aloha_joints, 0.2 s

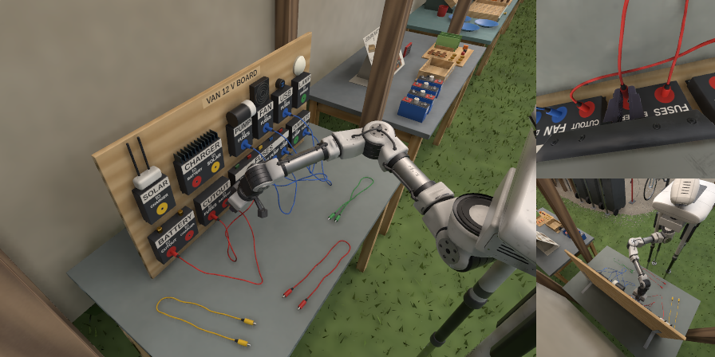R joints 34 102 -100 94 73 -65 66, 884 115 108, 50 0 -87, -1 100 0, 12. Torso joints 666. Base. Camera 328 646 946, 45 -58 -68, -80 -60 -1
[0.589, 1.772, -1.749, 1.632, 1.282, -1.132, 1.148, 0.11, 0.666, 0.000, 0.000, 0.000]

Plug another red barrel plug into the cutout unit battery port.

[0.575, 1.779, -1.758, 1.600, 1.298, -1.119, 1.129, 0.00, 0.665, 0.000, 0.000, 0.000]
